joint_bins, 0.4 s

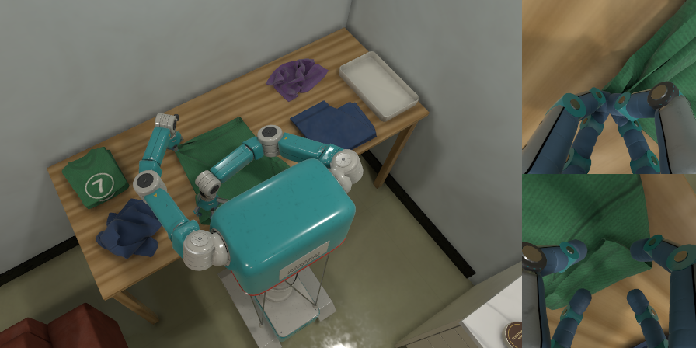R joints 80 -6 -73 85 69 -87 13, 284 166 825, 1 13 -99, 0 99 13, 50, tips 0 -32 123, 31 0 123, 0 32 123, -31 0 123. L joints 78 27 -68 53 -104 79 -49, 622 152 824, 13 -1 -99, 1 -100 2, 0, tips 0 5 115, 2 0 121, 0 -6 125, -10 0 124. Torso joints 388. Base. Camera -385 321 2351, 40 -24 -88, -52 -86 0

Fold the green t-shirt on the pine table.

125 127 125 126 126 131 127 102 128 128 128 128 128 128 128 128 128 128 128 128 128 128 128 128 128 128 128 0 128 128 128 128 128 128 128 128 128 128 128 128 128 128 128 128
